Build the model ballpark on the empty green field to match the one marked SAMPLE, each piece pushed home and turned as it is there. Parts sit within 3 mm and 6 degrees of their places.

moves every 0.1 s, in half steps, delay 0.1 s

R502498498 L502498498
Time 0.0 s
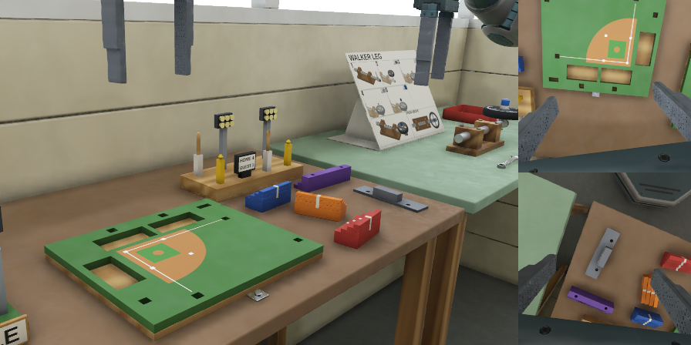C517 R582529501500600500450500413128e641498550 L462524438500600500450500413128e490466358

B504499497
B513495490
L500500500 B524490481
B535486474
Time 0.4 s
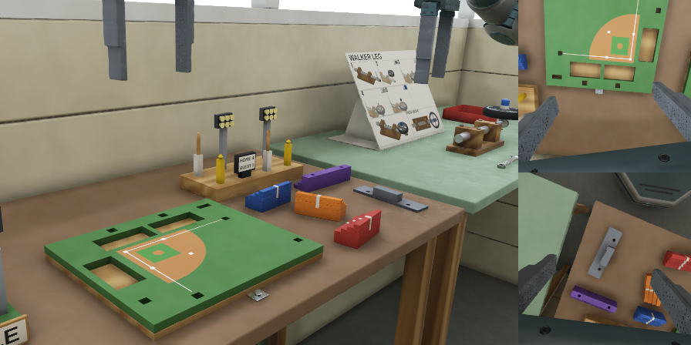C517 R583528506500600500447500415128e642498554 L460523446500600501447500415128e486466367

B541484469
B543483467
B541484468
R506494492 B534486473
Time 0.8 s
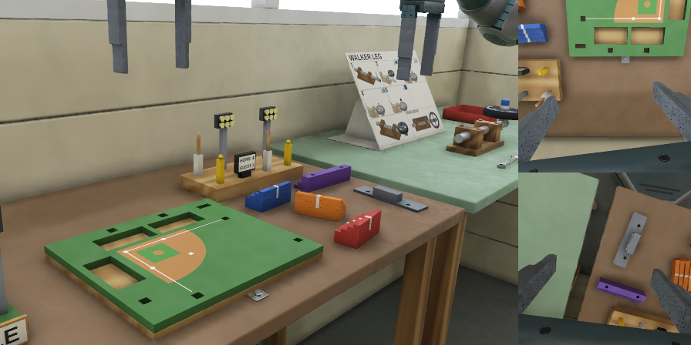C517 R582529528500600499440500420128e647498568 L455525480500600499440500420128e474466396

B523490481
B511496491
hold
hold
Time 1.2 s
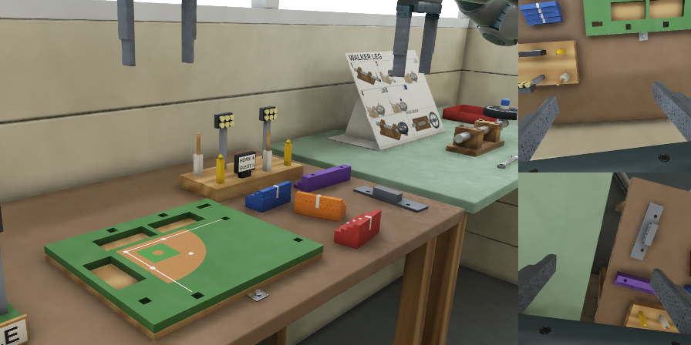C517 R584529534500600499437500423128e649498573 L455524491500600499437499422128e470465407

hold
hold
hold
hold
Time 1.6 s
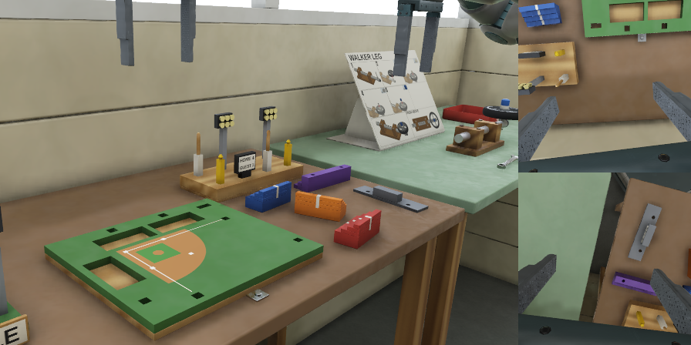C517 R583529534500600500437500422128e649498573 L455524491500600500437500422128e470466407

hold
hold
hold
hold
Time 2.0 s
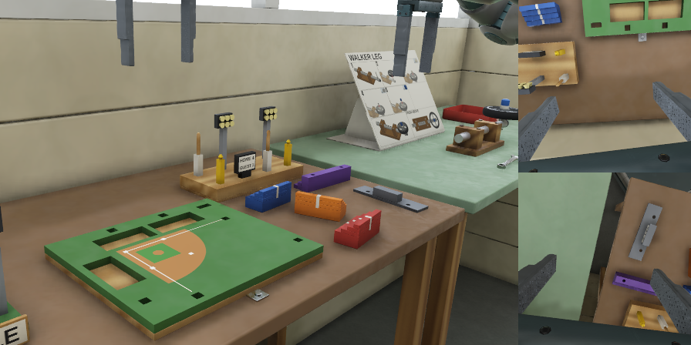C517 R583529534500600500437500422128e649498573 L455524491500600500437500422128e470466407

hold
hold
R504486500 L512498497500498500460
R508474508e510478503 L526498494502498500460
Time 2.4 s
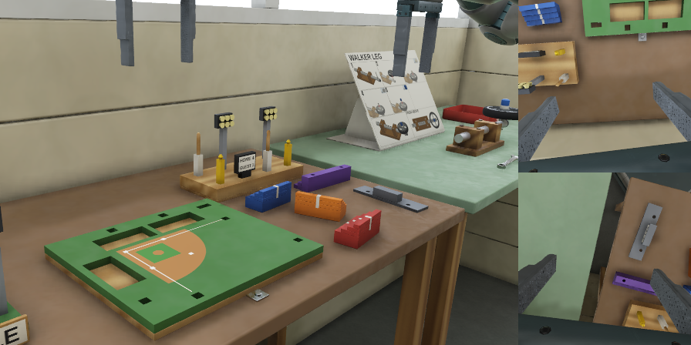C517 R583528534500600500437500422128e649498573 L455524491500600500437500422110e470466407

R518462531e536456502 L551498491502496500460
R533458554e572440500 L575498490500494500472
R549464583e605432492 L601496488500490500500e498498500
R562476606e623434483 L621496487500488500500e500494498
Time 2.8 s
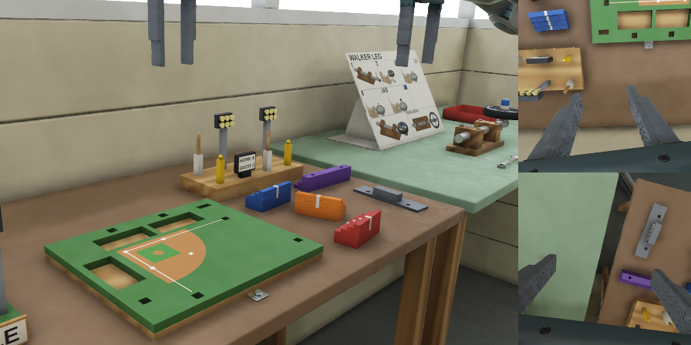C517 R588522542500600500437500422128e659489573 L465524490500600500440500420060e469465405

R569488620e624450477 L631498486500488500500e502492500
R571494626e610476475 L635500484500488498500
R571500626e592492473 L637502484500488498500
R569506624 L635506484500486498500
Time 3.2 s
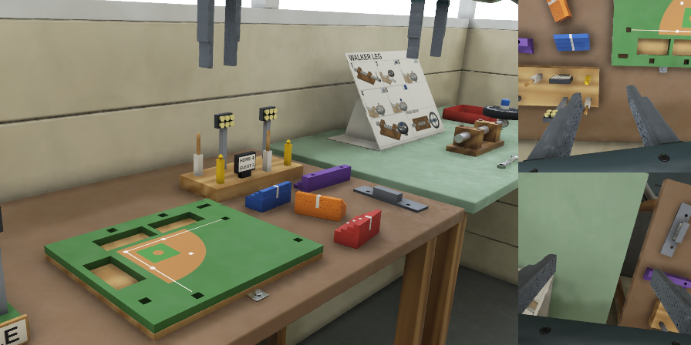C517 R599521563500600499437499422128e679483569 L487524488499600500446500416060e469463404

R561518610 L633518484500486498500
R553530591 L631534484500488496500
R534536560 L623556485500490496500
R518534533 L611574485498490498500
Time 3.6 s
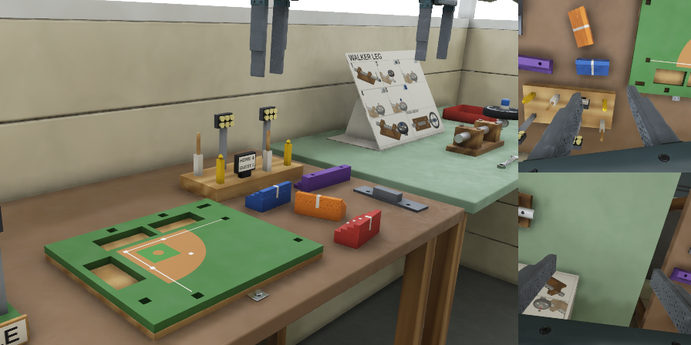C517 R608525579500600499437499422128e688484565 L509529486499600501452500412060e471464409

R507522510 L599590488498490498500
L587602487500492498500e511552547
R500502496 L575612490500492498500
L565618490
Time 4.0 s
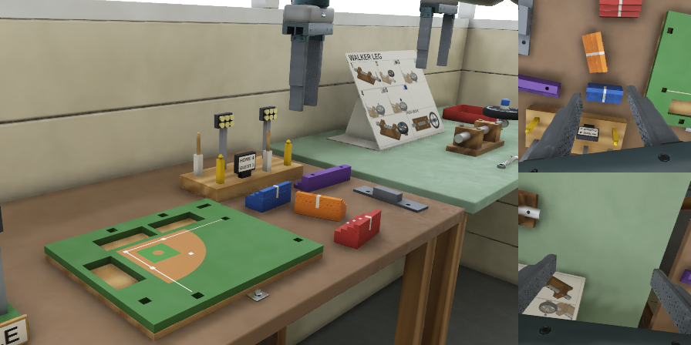C517 R609529581500600500437500422128e689484565 L524546484499600500457500410060e473471417

L551624493500496498500
L538624494
L526616496502498500500
L516600495502498500500
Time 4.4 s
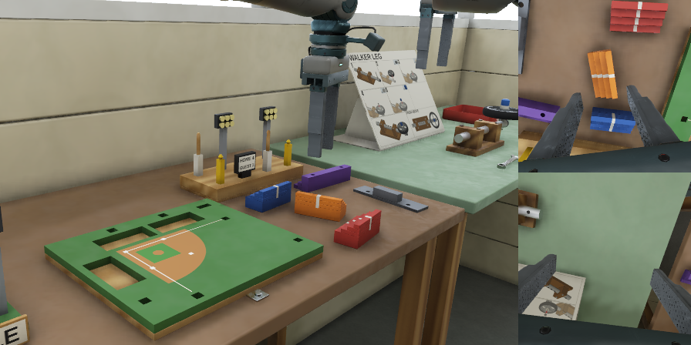C517 R609529581500600500437500422128e689484565 L531566484500600500459500409060e474485422

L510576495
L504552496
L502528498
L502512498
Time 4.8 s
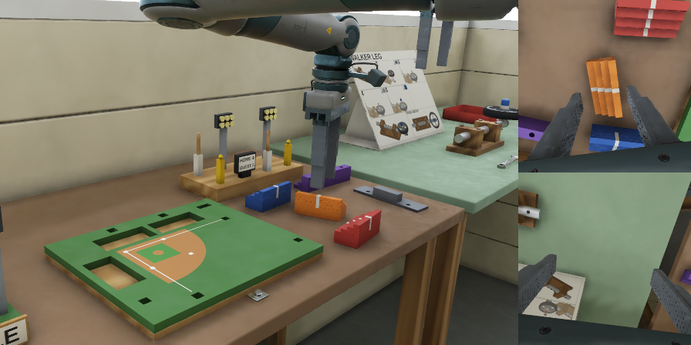C517 R609529581500600500437500422128e689484565 L532577483500600500459500409060e475493423

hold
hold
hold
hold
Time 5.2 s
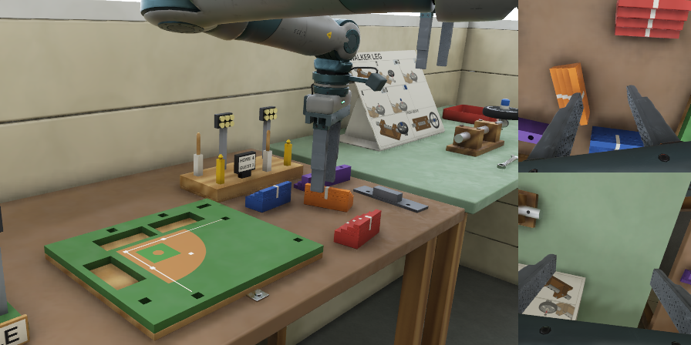C517 R609529581500600500437500422128e689484565 L533578483500600500459500409060e475493423

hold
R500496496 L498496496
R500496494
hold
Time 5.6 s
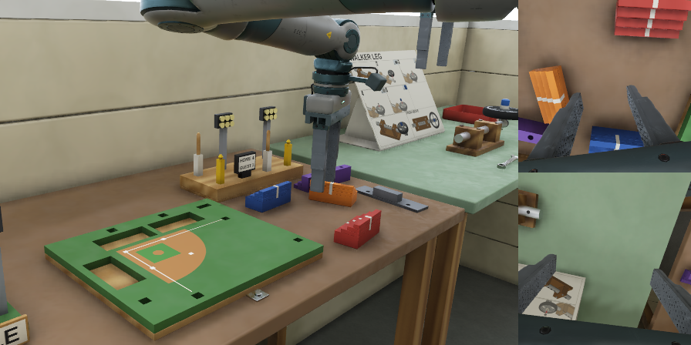C517 R609529581500600500437500422128e689484565 L532577483500600500459500409060e475493423

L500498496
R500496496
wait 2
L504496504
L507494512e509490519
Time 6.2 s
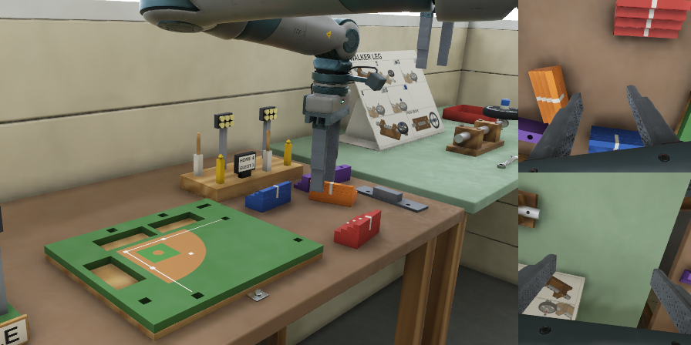C517 R609528580500600500437500422128e689484565 L532577483500600500459500409060e475493423

L514494529e516494531
L521494545e523496543
L530496562
L536498574
